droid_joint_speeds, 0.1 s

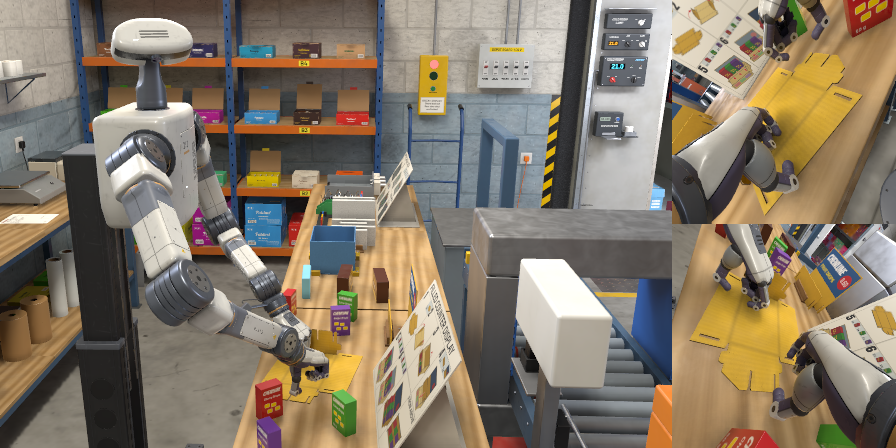R joints 37 51 -88 93 48 -12 1, 422 -164 32, 6 8 -99, 57 82 10, 33, tips 15 14 109, 15 80 110, 6 44 74, -10 40 66, -21 39 60. L joints 10 25 -63 94 -1 -45 36, 373 17 -2, 0 0 -100, -82 57 0, 26, tips 16 -18 106, 16 -75 107, 6 -44 75, -10 -40 66, -22 -39 59. Torso joints 913. Base. Camera 500 -1611 890, -1 96 -29, 100 1 1

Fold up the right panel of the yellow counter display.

[0.07, -0.18, -0.24, -0.36, 0.16, 0.25, -0.11, 0.65, 0.000, 0.000, 0.000, 0.000, 0.000, 0.000, 0.000, 0.000, 0.000, 0.000, 0.000, 0.000, 0.000, 0.000, 0.000, 0.00, 0.00, 0.00, 0.00, 0.00, 0.00, 0.00, 0.70, 0.000, 0.000, 0.000, 0.000, 0.000, 0.000, 0.000, 0.000, 0.000, 0.000, 0.000, 0.000, 0.000, 0.000, 0.000, 0.000, 0.000, 0.000, 0.00]
